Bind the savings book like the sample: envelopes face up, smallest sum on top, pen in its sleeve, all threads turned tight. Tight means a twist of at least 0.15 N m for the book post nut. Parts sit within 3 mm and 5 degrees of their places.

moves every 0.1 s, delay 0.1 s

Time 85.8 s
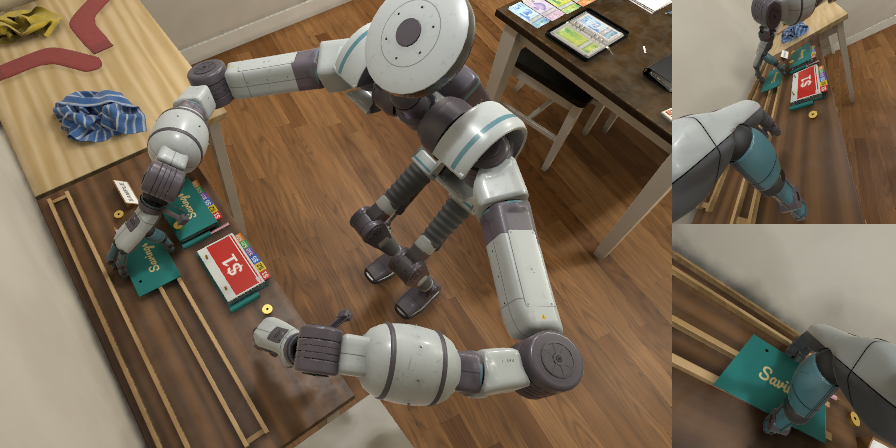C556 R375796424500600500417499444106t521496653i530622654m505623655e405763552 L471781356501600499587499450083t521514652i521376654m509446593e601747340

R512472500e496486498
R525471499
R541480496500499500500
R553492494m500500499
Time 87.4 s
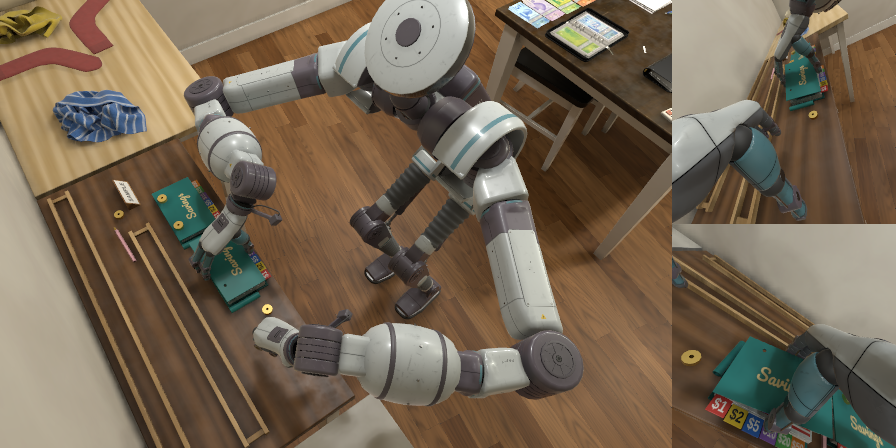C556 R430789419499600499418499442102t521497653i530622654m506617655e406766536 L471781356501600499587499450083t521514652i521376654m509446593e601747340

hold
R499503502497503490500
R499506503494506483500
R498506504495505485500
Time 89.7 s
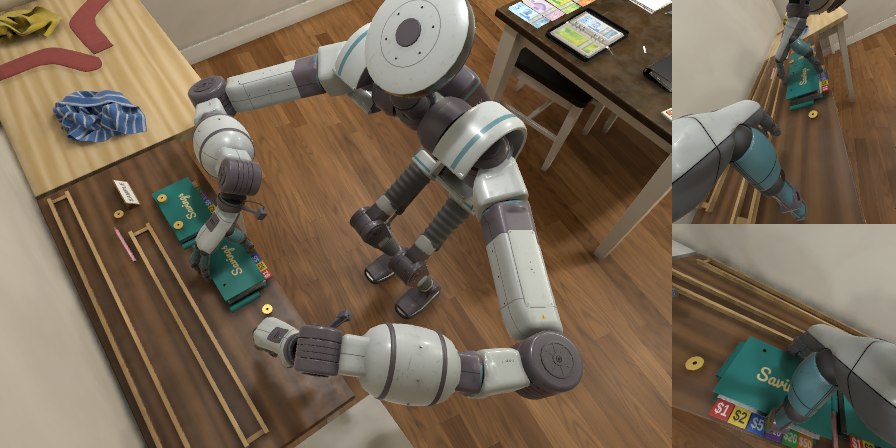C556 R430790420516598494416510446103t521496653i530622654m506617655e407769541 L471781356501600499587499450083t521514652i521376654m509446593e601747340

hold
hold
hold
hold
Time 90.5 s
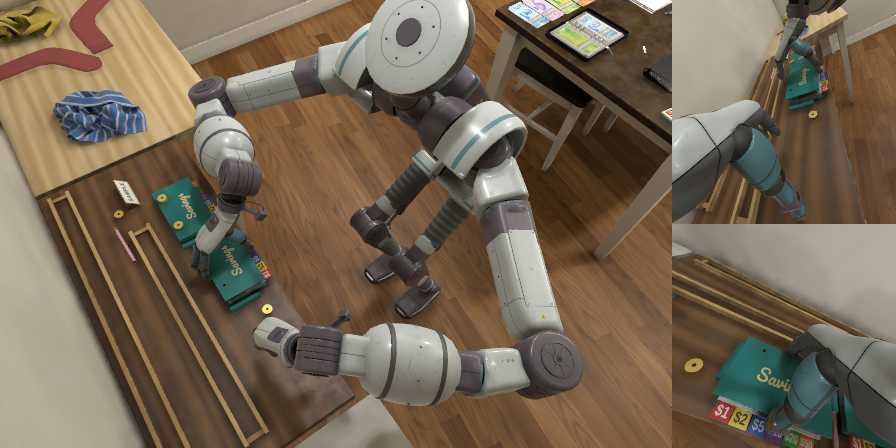C556 R430792419516598493415510448103t521496653i530621654m506617655e407770542 L471781356501600499587499450083t521514652i521376654m509446593e601747340

R500504500
R500503500
R499502500
hold
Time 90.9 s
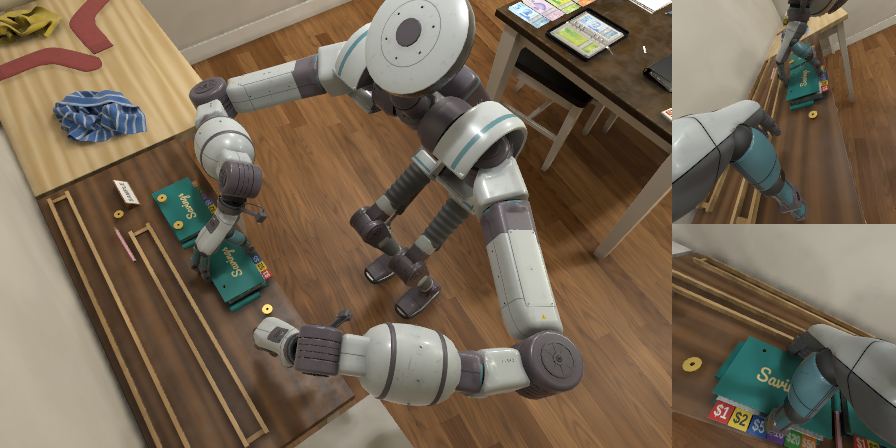C556 R430793419516598492415510448103t521496653i530621654m506617655e407771542 L471780356501600499587499451083t521514652i521376654m509446593e601747340

R500501499
R501501499
R501500500
R501500502
R500501502
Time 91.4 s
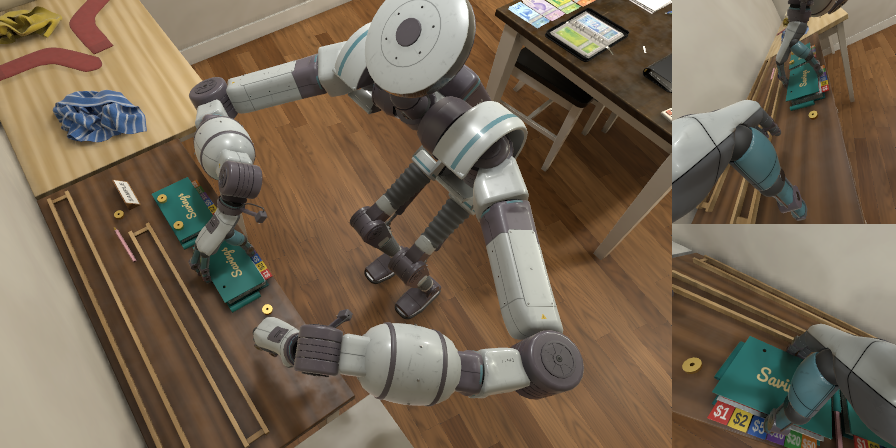C556 R430793419516598492415510448103t521496653i530621654m506617655e407771542 L471781356501600499587499450083t521514652i521376654m509446593e601747340

R499501501
R498500499t503517502i498487502
hold
hold
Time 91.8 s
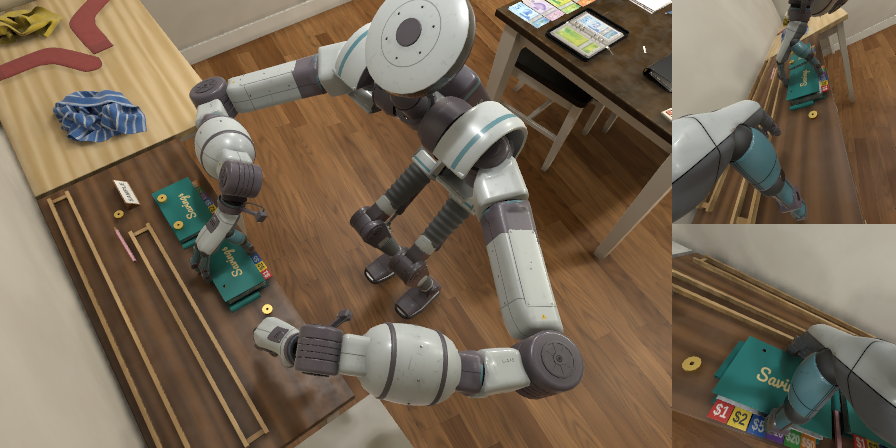C556 R430793419516598492415510448103t522496653i530621654m506617655e407771542 L471780356501600499587499451083t521514652i521376654m509446593e601747340

R501501500
R501502500
R501504500
hold
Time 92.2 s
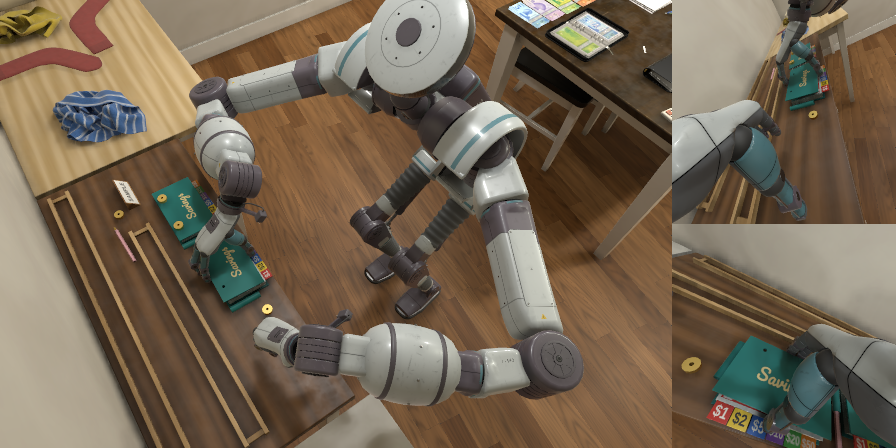C556 R430793419516598492415509448103t523496653i529622654m506617655e407771542 L471780356501600499587499450083t521514652i521376654m509446593e601747340

Rt500516502i500486502
hold
hold
hold
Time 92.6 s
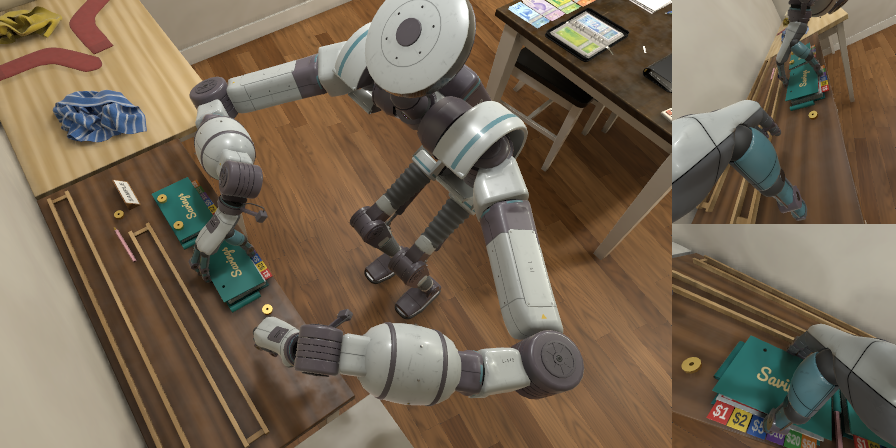C556 R430793419515598492415509448103t522496653i530621654m506617655e408771542 L471780356501600499587499450083t521514652i521376654m509446593e601747340

R500499500
R500495500
R500492500
R500491500e497492498
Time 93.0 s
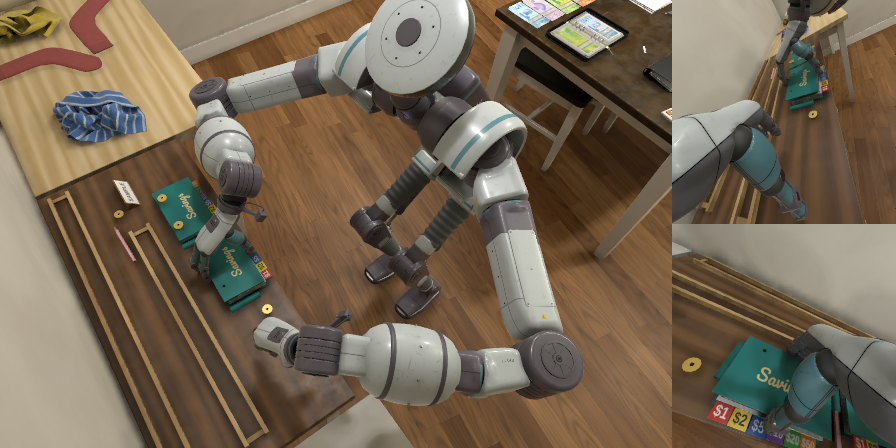C556 R430792419516598492415510448103t522495653i530621654m506617655e407771542 L471781356501600499587499451083t521514652i521376654m509446593e601747340

R500493500
R500497500
hold
hold
R498493498501499500500
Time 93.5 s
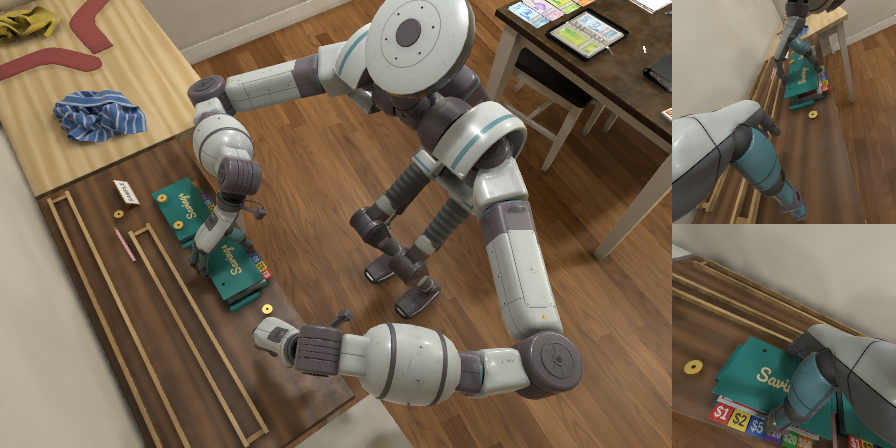C556 R430790419516598493415510448103t522495653i530621654m506617655e407769541 L471781356501600499587499450083t521514652i521376654m509446593e601747340

R493487495501498500500
R482488488
R473496482
R468500479
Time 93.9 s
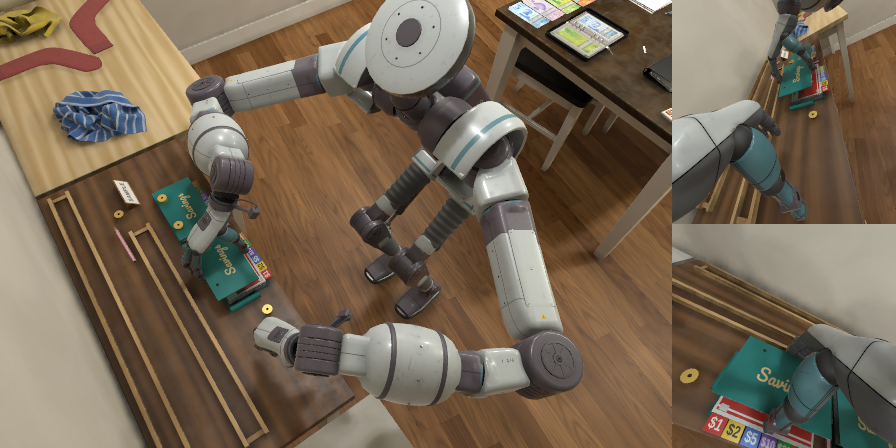C556 R424787415516598494416511446103t522495653i530621654m506617655e406767538 L471780356501600499587499451083t521514652i521376654m509446593e601747340

R468500479e499495489
R475499483
R482499488
R491500494
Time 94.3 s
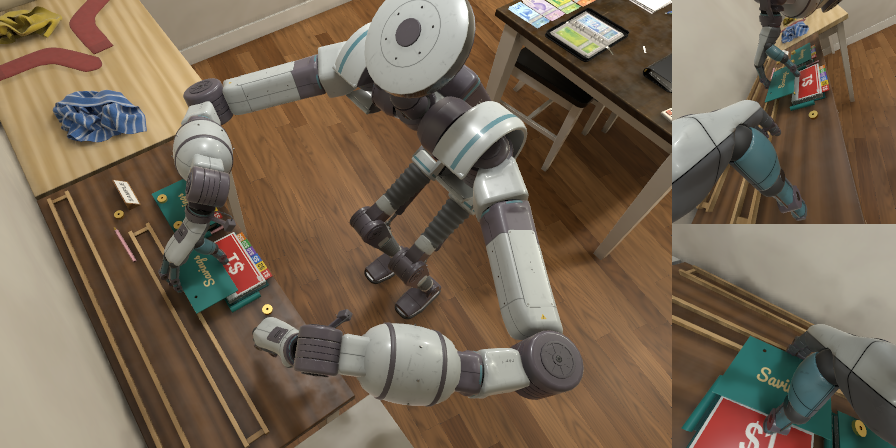C556 R413786407517598494416511446103t522495653i530621654m506617655e406765534 L471781356501600499587499451083t521514652i521376654m509446593e601747340

hold
hold
hold
hold
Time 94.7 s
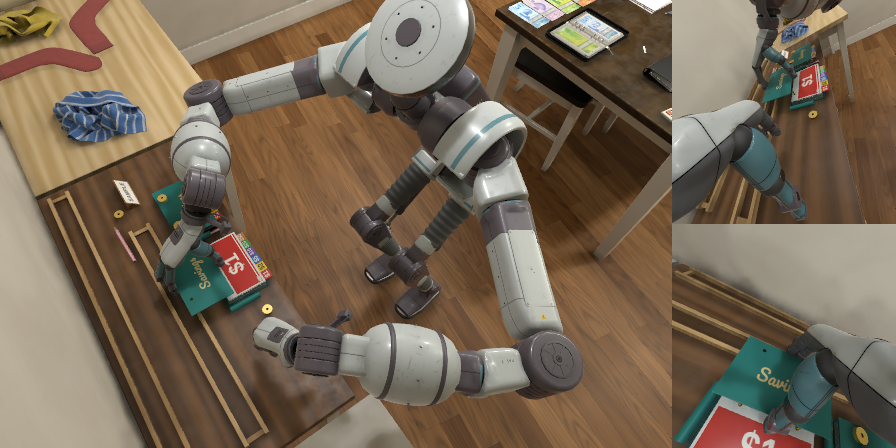C556 R413786407516598494416510447103t522495653i530621654m506617655e406765533 L471781356501600499587499450083t521514652i521376654m509446593e601747340

R507501505
R515501510
R524502516
R529502520e500501513
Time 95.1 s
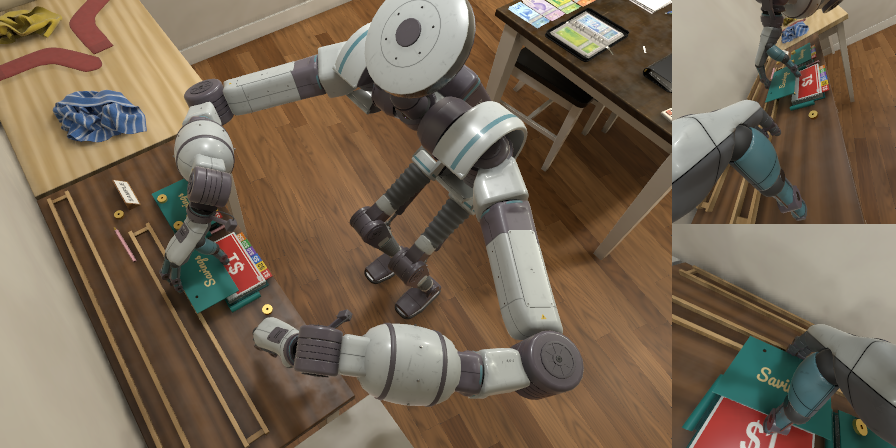C556 R418787411516599494416510447103t522495653i530621654m506617655e406767536 L471781356501600499587499450083t521514652i521376654m509446593e601747340

R531503521500501500500
R529503520
R523506515
R515509510
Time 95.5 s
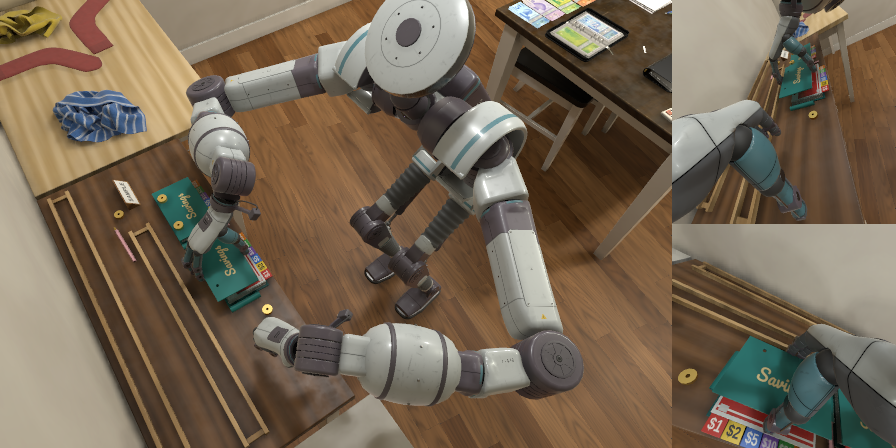C556 R429788419515599493415509447103t522495653i530621654m506617655e406768541 L471780356501600499587499450083t521514652i521376654m509446593e601747340

R508507505
hold
Rt500517502i500487502
hold
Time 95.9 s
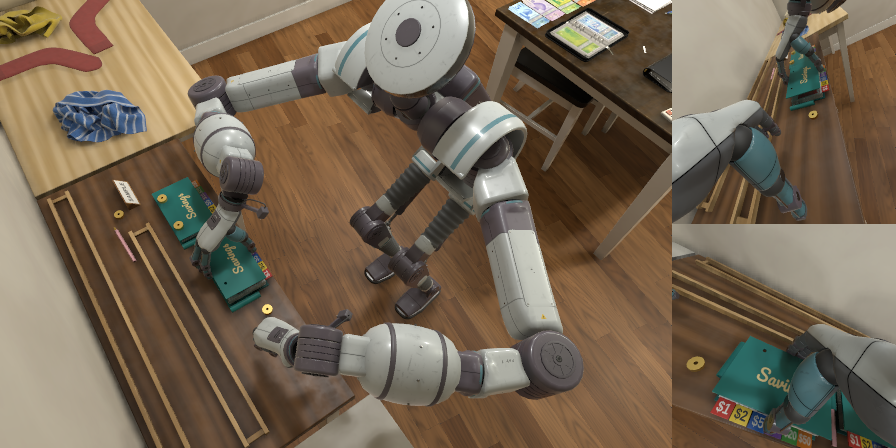C556 R431790420516599493416510447103t521496653i530621654m506617655e407769542 L471781356501600499587499451083t521514652i521376654m509446593e601747340

hold
hold
R499502499
R499505499501500498500
R499506499
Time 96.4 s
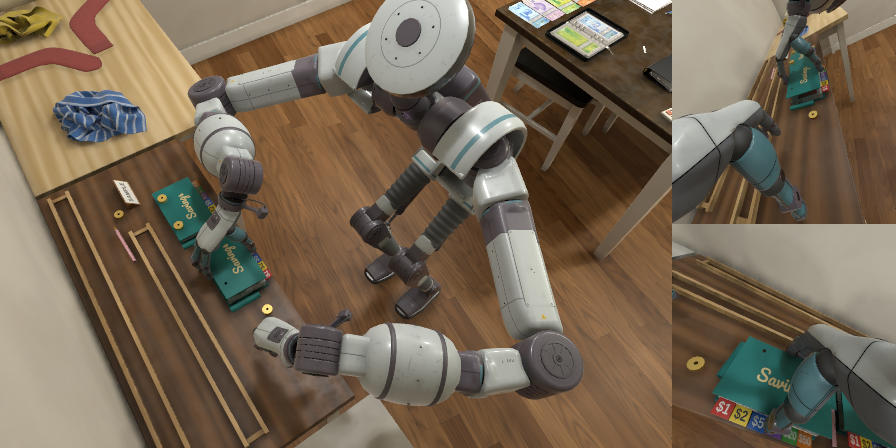C556 R431791420516599493416510447103t520496653i530621654m506617655e407770541 L471781356501600499587499450083t521514652i521376654m509446593e601747340

R500505500
R501505500
R500504500
hold
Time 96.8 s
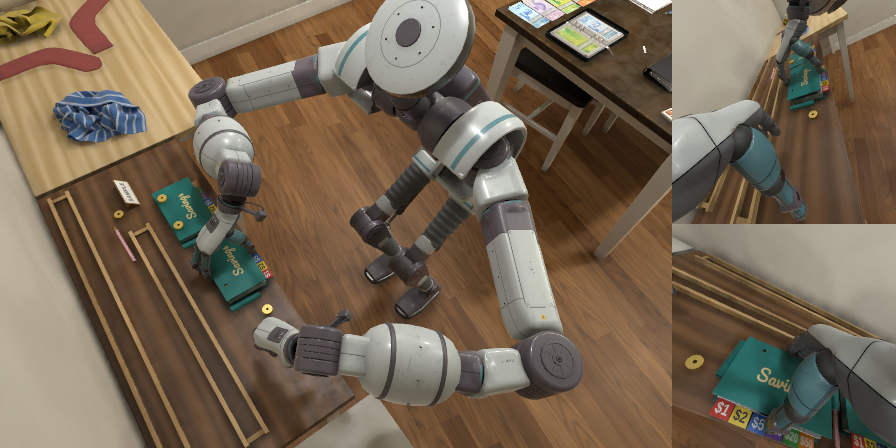C556 R431793420518598494416512447103t520496653i530621654m506618655e407771542 L471781356501600499587499450083t521514652i521376654m509446593e601747340

Rt503516502
hold
R501501499
R501501500
R501500501
R500500502
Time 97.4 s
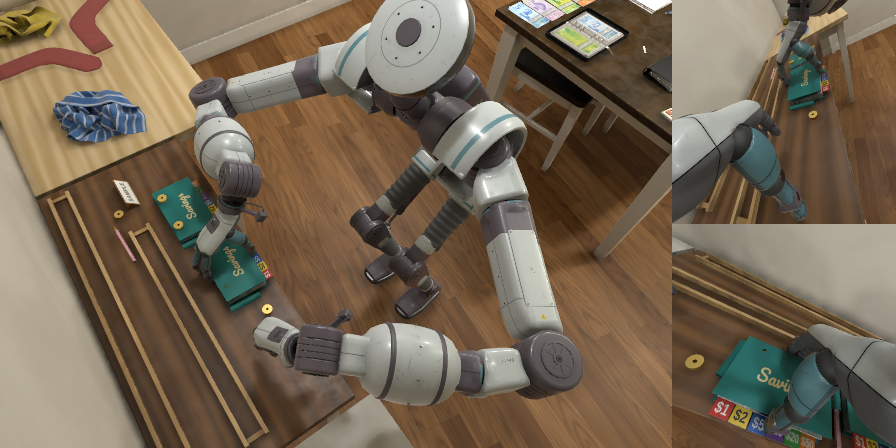C556 R431793420517598494416512447103t521495653i530621654m506617655e407771542 L471781356501600499587499450083t521514652i521376654m509446593e601747340

R499500501
R498500499
hold
R500500499
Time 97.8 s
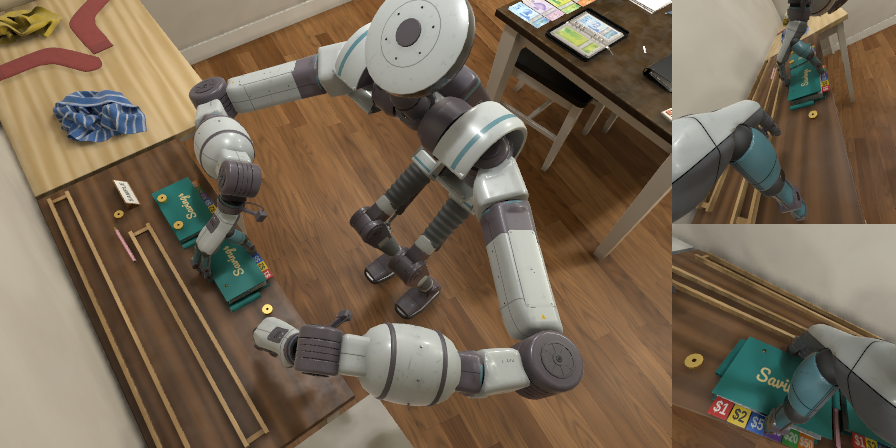C556 R430793420518598494416512447103t522495653i530621654m506617655e407771542 L471780356501600499587499451083t521514652i521376654m509446593e601747340

R501500500
R501502500
R501503500
hold
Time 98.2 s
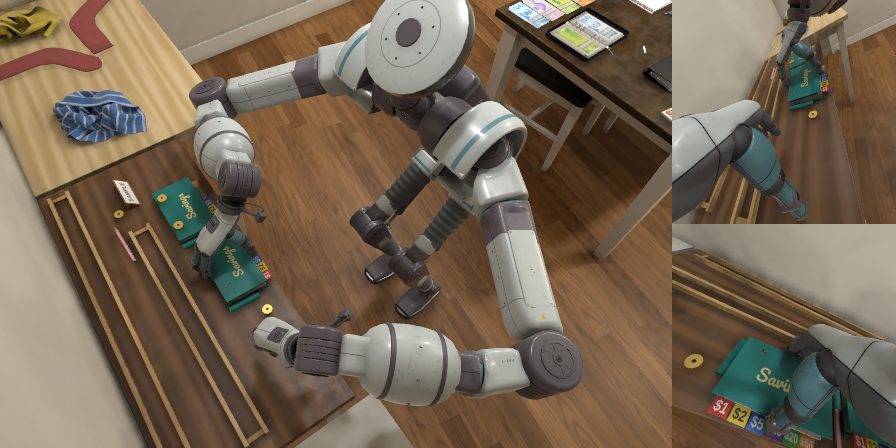C556 R431794420517598494416512447103t522495653i530621654m506617655e407771542 L471781356501600499587499450083t521514652i521376654m509446593e601747340

R500501500
hold
hold
hold
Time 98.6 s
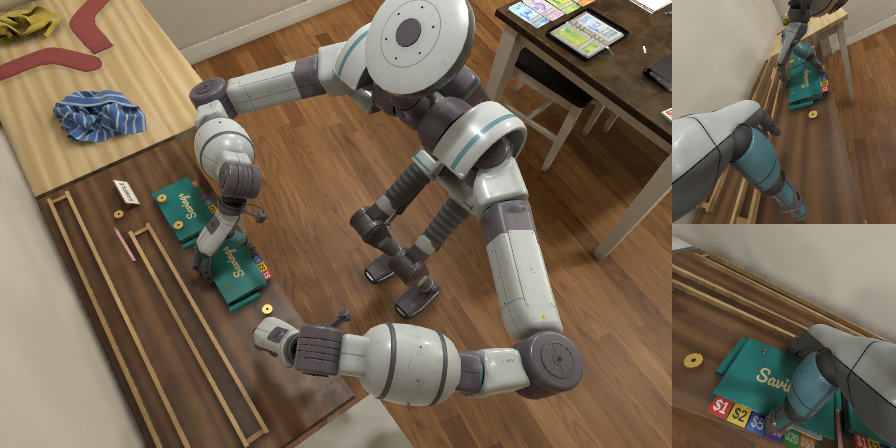C556 R431794420517598494416512447103t522495653i530621654m506617655e407771542 L471781356501600499587499451083t521514652i521376654m509446593e601747340

R500496500
R500492500
R500489500
R501490500e498494498
Re498494500
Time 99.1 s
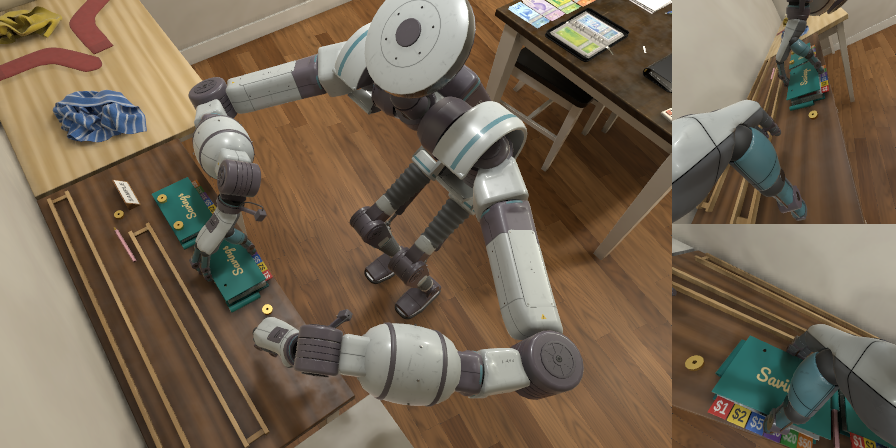C556 R431791420517598494416512447103t522495653i530621654m506617655e407770541 L471781356501600499587499450083t521514652i521376654m509446593e601747340

R500498500
hold
hold
hold
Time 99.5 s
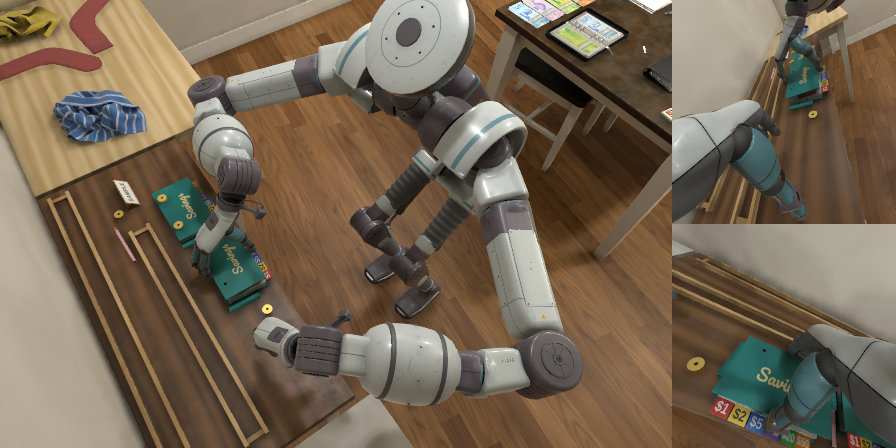C556 R431790420518598494416512447103t522495653i530621654m506617655e407769541 L471781356501600499587499451083t521514652i521376654m509446593e601747340

hold
hold
R499504504497501503500
R498508507496501505500
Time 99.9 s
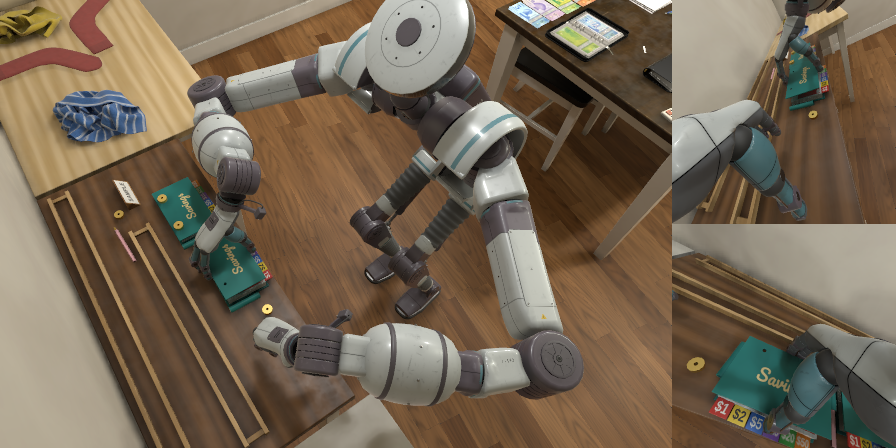C556 R430790420516598493415510448103t522495653i530621654m506617655e407769542 L471781356501600499587499451083t521514652i521376654m509446593e601747340

R498508506497501504500
R499505502498501502500
R500504500
R500504500500500500500
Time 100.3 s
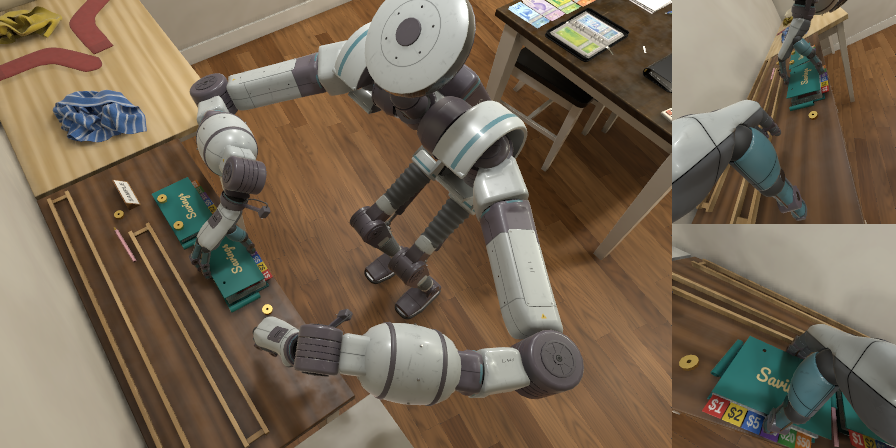C556 R430793422512599489414505448103t522495653i530621654m506617655e407771545 L471781356501600499587499451083t521514652i521376654m509446593e601747340

R500504500
R500504500
R499504499
hold
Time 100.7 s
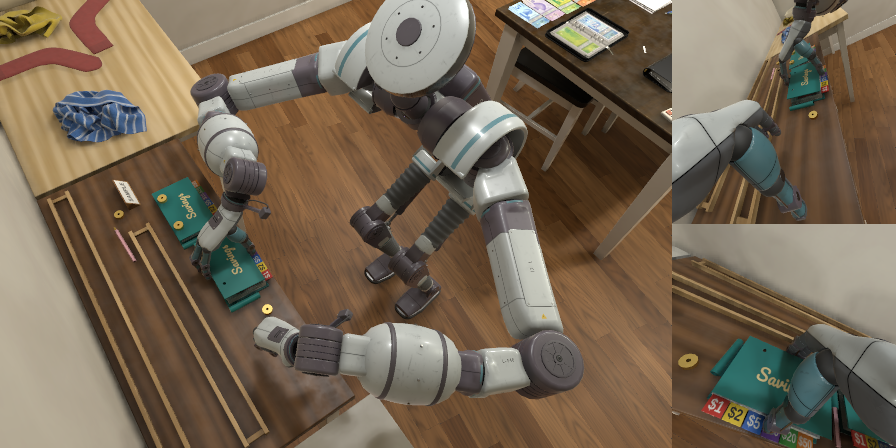C556 R430794421512599489415505448103t522495653i530621654m506617655e408771546 L471780356501600499587499450083t521514652i521376654m509446593e601747340

R500503499
R501503499
R502503500
R501503502
R500503502
R498503502
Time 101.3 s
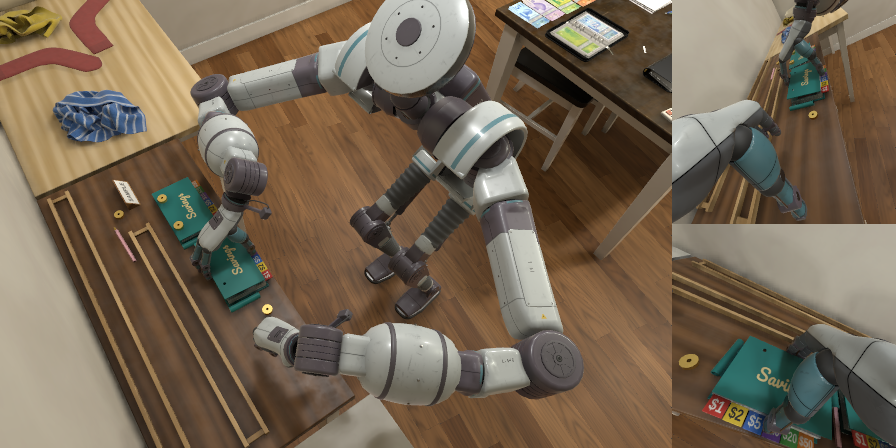C556 R430794422512599489415505448103t522495653i531621654m506617655e408772546 L471781356501600499587499450083t521514652i521376654m509446593e601747340

R498503500
R499503499
hold
R500503500
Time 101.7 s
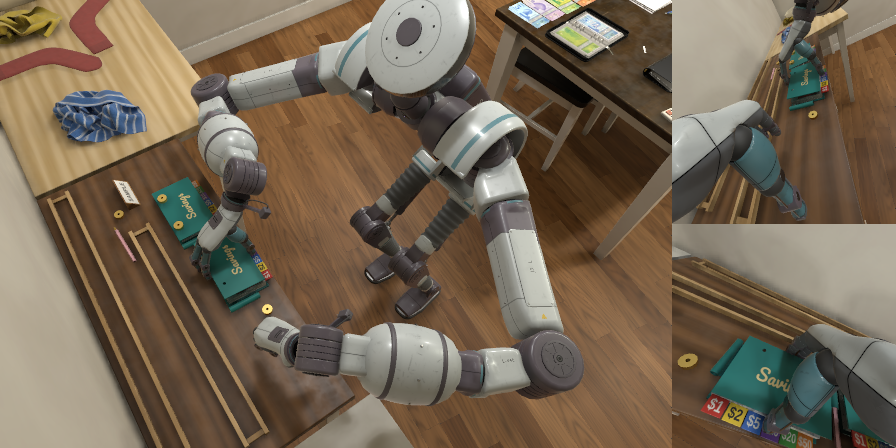C556 R430794422512599489415505448103t522495653i531621654m506617655e408772546 L471780356501600499587499450083t521514652i521376654m509446593e601747340

R500505500
R500506500
R500506500
R500505500
hold
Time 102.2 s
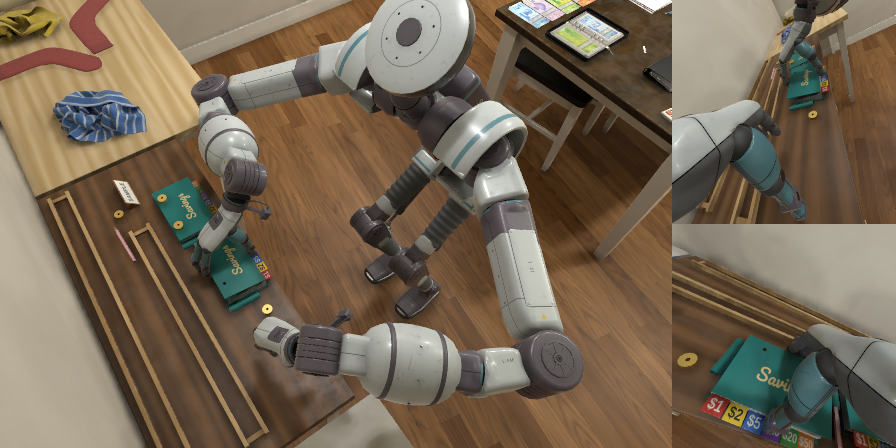C556 R430795422512599489415505448103t522495653i531621654m506617655e408772546 L471780356501600499587499450083t521514652i521376654m509446593e601747340

hold
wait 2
R500499500
R500495500
R500492500
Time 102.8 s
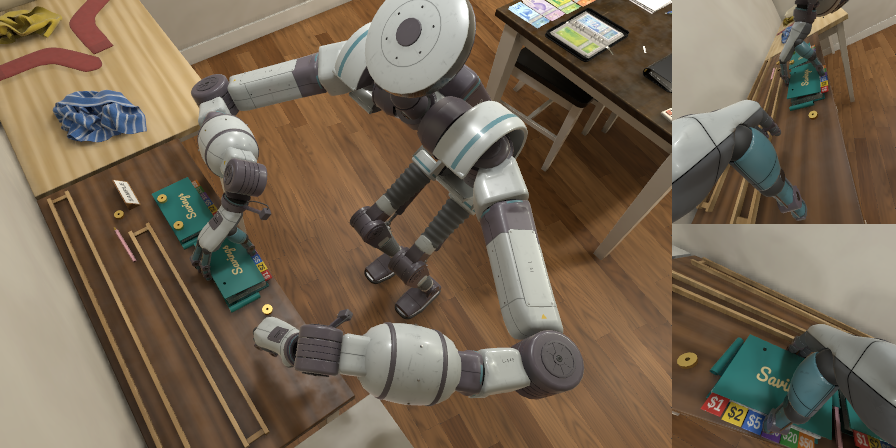C556 R430794422512599489415505448103t522495653i531620654m506617655e408772546 L471781356501600499587499451083t521514652i521376654m509446593e601747340

R500490500
hold
hold
R500500500
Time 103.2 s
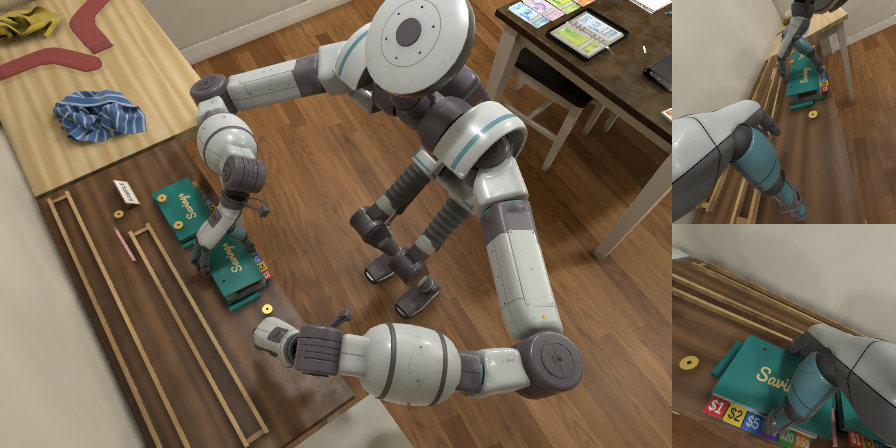C556 R430792422513599490415506448103t522495653i530620654m506617655e407771545 L471780356501600499587499451083t521514652i521376654m509446593e601747340

hold
hold
R497493497502501498500
R493487494503501496500e496489489
R483489486503501496500e496489486
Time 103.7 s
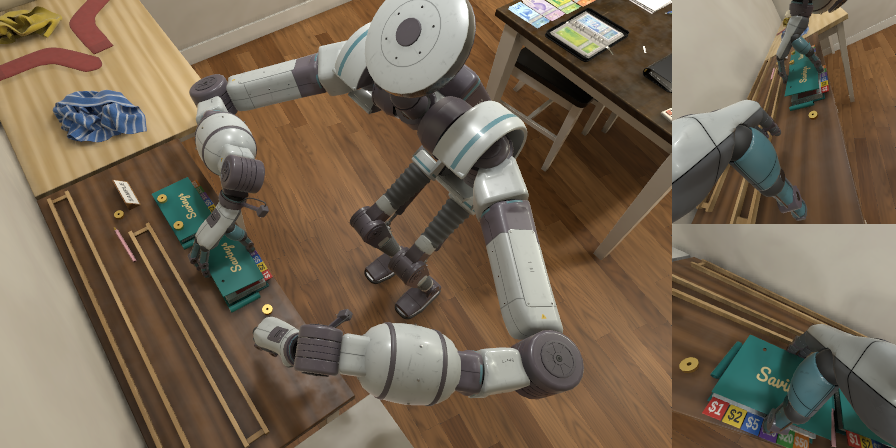C556 R429789421515599492414509449103t522495653i530620654m506617655e407769543 L471780356501600499587499451083t521514652i521376654m509446593e601747340

R474496479e497493485
R470500475e498497485
R471500476
R477500481
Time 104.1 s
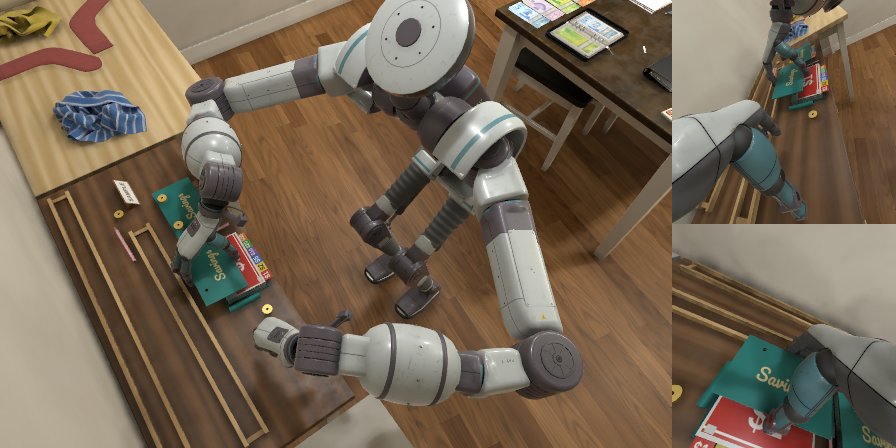C556 R417788410517598494414512450103t522495653i530620654m506617655e406767536 L471781356501600499587499450083t521514652i521376654m509446593e601747340

R484500487499500501500
R491500494
hold
hold
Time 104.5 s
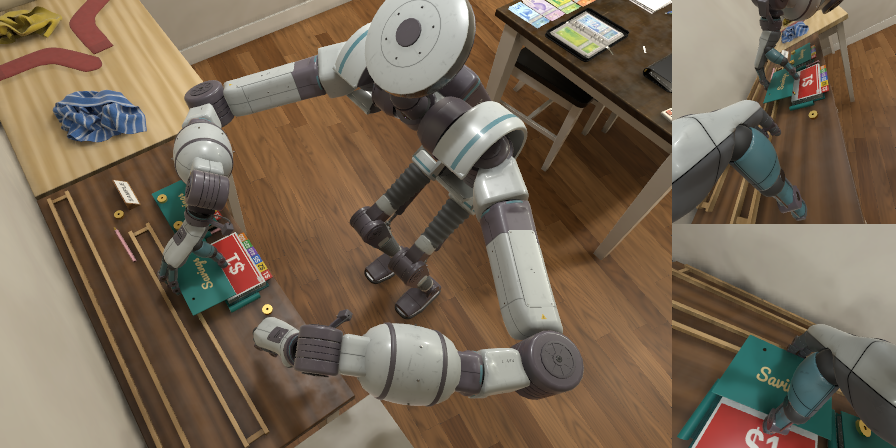C556 R414788408517598493414511449103t522495653i530620654m506617655e406767534 L471781356501600499587499450083t521514652i521376654m509446593e601747340

R500500500
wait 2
R507500504
R514500509
R523501515
